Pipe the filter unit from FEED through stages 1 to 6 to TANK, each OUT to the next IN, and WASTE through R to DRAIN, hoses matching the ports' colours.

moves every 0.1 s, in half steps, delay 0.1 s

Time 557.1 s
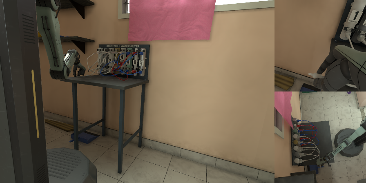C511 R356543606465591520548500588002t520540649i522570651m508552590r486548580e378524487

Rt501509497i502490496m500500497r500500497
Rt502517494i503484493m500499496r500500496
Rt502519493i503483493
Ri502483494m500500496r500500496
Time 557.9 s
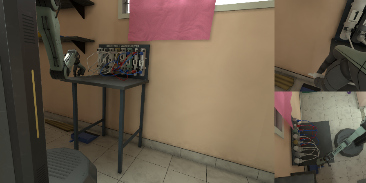C511 R356543606465591520548500588000t519542648i522568650m508552581r486549572e378524487

R502498499m500500496r500501497
R500488496
R499474491t503517494m500501497r500501497
R502460483
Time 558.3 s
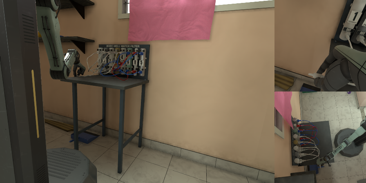C511 R356540605465591520548499588000t519542648i522568650m508552577r486550569e378524487

R507454468
R515460450m500501499r500502499
R522468434
R528476424
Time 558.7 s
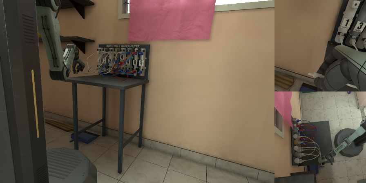C511 R358531594465591520548499588000t520542648i522568650m508554576r486552567e379526482

R531480422
R533482421
R532480419
R530480420
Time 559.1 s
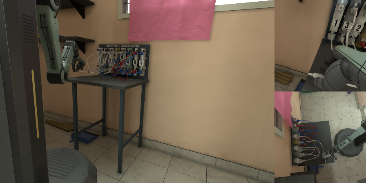C511 R365526577465591520548499588000t520542648i522568650m508554576r486552567e382530470

R529484426
R517492453
R507498484
hold
